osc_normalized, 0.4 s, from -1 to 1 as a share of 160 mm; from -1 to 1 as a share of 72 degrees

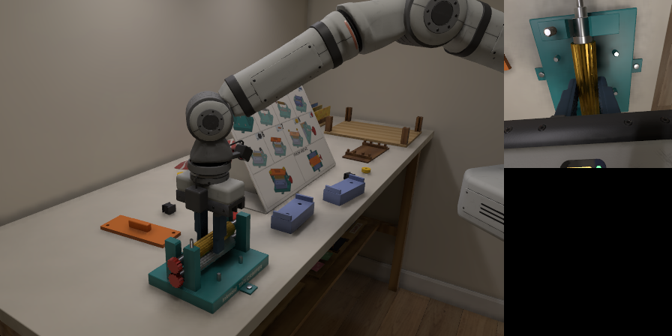R 196 706 65, 0 0 -100, -80 -59 0, 25. Base. Camera -431 866 437, 88 -33 -34, -34 -94 2

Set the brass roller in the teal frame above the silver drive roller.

[0.000, -0.006, -0.011, -0.003, 0.006, 0.003, 0.27, 0.000, 0.000, 0.000]
